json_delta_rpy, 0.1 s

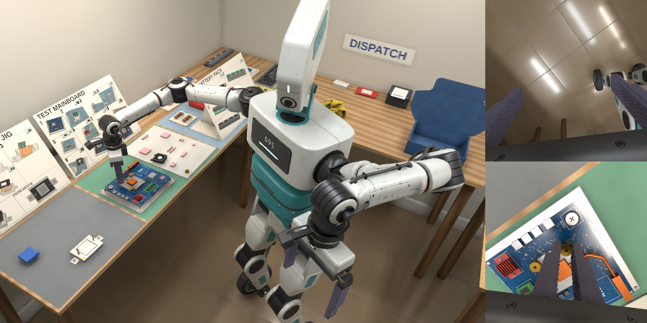R 512 -461 66, 0 0 -100, -23 -97 0, 16. L 362 447 415, 0 0 -100, 0 -100 0, 128. Base. Camera 767 748 1146, -44 -63 -64, -84 54 5

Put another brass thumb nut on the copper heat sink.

{"right": {"position": {"x": 0.0, "y": -0.1, "z": -0.4}, "grip": 0.00}}
